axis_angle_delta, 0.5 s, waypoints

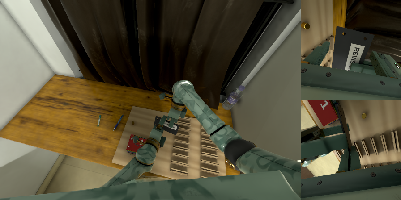R 388 -137 931, -26 15 -95, 83 -47 -31, 2. L 396 -95 914, 82 -48 -31, 27 -16 95, 96. Base. Camera 96 -6 1540, 60 -5 -80, -9 -100 0

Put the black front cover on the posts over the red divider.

right position: 0.0 0.0 0.0; gripper: 0.0
left position: 0.0 0.0 0.0; gripper: 7.2
